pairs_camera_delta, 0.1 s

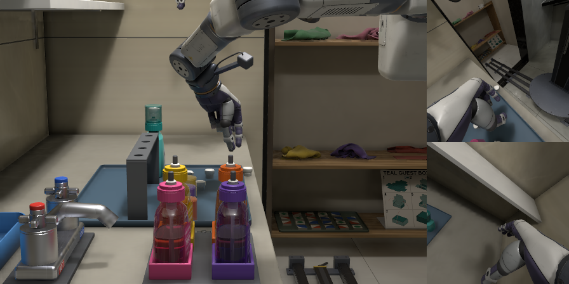R -28 -357 1734, 0 98 19, -99 -3 16, 96, tips 15 -12 123, 21 106 124, 4 106 125, -13 107 122, -28 104 102. L 46 2 1435, 19 98 11, -35 17 -92, 16, tips 15 -25 124, 15 -69 125, 6 -44 74, -10 -40 66, -22 -39 60. Base. Camera 377, 0 -98 -19

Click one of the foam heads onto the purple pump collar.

R: position x=+0 y=+1 z=+0 thumb thumb_x=+0 thumb_y=+0 thumb_z=+0 | L: position x=+18 y=+11 z=+69 rotation rx=+0.0 ry=-11.0 rz=-3.7 grip=+1 thumb thumb_x=+0 thumb_y=+0 thumb_z=+0 index index_x=+0 index_y=-1 index_z=+0 middle middle_x=+0 middle_y=+0 middle_z=+0 ring ring_x=+0 ring_y=+0 ring_z=+0 little little_x=+0 little_y=-1 little_z=+0 | base forward=+0 left=+0 turn_left=+0.0
